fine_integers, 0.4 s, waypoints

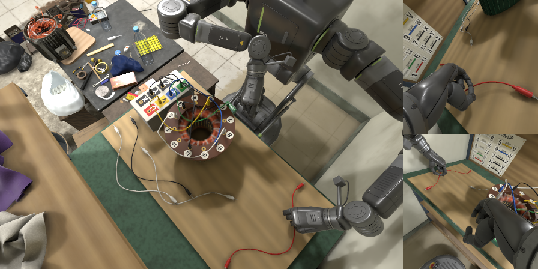R 303 154 154, -12 32 -94, 94 34 0, 14, tips 17 26 106, 17 67 107, 7 43 74, -10 41 66, -21 39 60. L 458 497 44, 1 -1 -100, -76 65 -1, 0, tips 18 -40 107, 19 -52 108, 6 -43 68, -9 -40 60, -21 -39 54. Base. Camera 687 294 832, -23 -29 -93, -74 67 -2
30281,15448,15424,-16302,-23255,-2825,1406,1712,2615,10649,1721,6730,10748,663,4312,7386,-973,4061,6557,-2148,3864,5975,45753,49710,4409,-13146,28478,-127,0,1786,-4021,10691,1937,-5224,10816,617,-4344,6780,-947,-3967,5985,-2080,-3922,5416,0,0,0

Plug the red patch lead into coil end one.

30250,15420,15430,-16304,-23258,-2826,1392,1720,2632,10649,1683,6682,10739,658,4315,7336,-975,4063,6569,-2129,3865,6010,44501,43709,12521,-12049,28630,-1470,47,1985,-5795,9475,2246,-3580,9600,618,-4346,6382,-945,-4064,5733,-2091,-4024,5180,-2,-2,-1
